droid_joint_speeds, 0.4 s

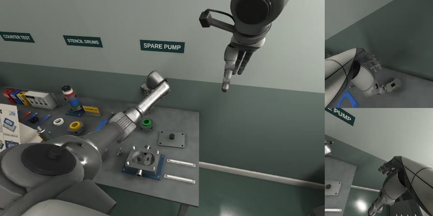R joints 113 36 -71 93 -100 91 -99, 558 74 508, 0 0 -100, 100 0 0, 104, tips 9 -10 133, 25 112 135, 7 113 135, -11 113 131. L joints 41 30 -11 60 -1 -88 73, 740 532 130, 0 0 -100, -34 -94 0, 40, tips 14 -23 134, 26 -78 135, 7 -79 136, -11 -44 71. Torso joints 853. Base. Head 31 41. Camera 129 46 719, 64 39 -66, 52 -85 0

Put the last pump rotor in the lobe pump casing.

[0.00, 0.00, 0.00, 0.00, 0.00, 0.00, 0.00, 0.00, 0.000, 0.000, 0.000, 0.000, 0.000, 0.000, 0.000, 0.000, 0.000, 0.000, 0.000, 0.000, -0.03, -0.05, -0.04, -0.17, -0.03, 0.18, 0.07, 0.61, 0.000, 0.000, 0.000, 0.000, 0.000, 0.000, 0.000, 0.000, 0.000, 0.000, 0.000, 0.000, 0.000, 0.000, 0.000, 0.000, 0.00, 0.00]
